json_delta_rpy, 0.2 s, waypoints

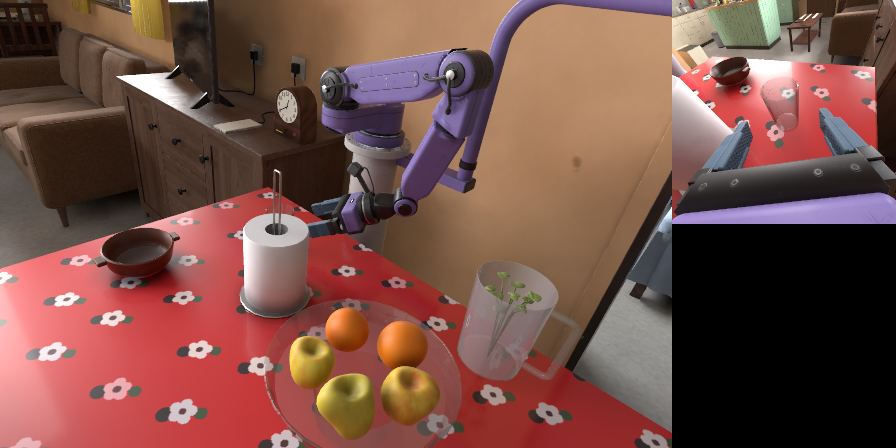R 241 33 91, 45 -79 -42, -87 -50 1, 94. Camera 792 610 560, -64 -58 -51, -71 70 9

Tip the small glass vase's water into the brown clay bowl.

{"done": true}
